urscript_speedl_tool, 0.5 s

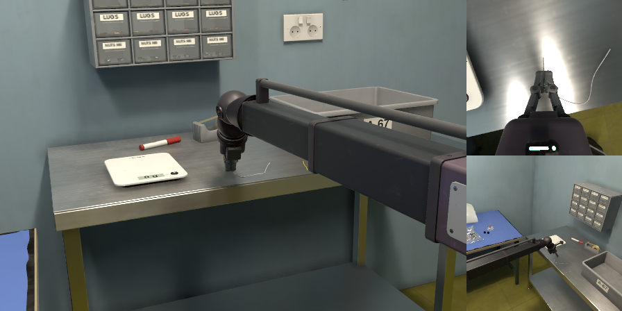R -19 372 1206, -7 83 55, 99 0 13, 0. Camera 1170, -1 28 96, 100 3 0

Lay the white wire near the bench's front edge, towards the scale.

speedl(in_tool([-0.002, -0.001, 0.001, 0.00, -0.02, 0.00]), a=5)
rq_move(175)
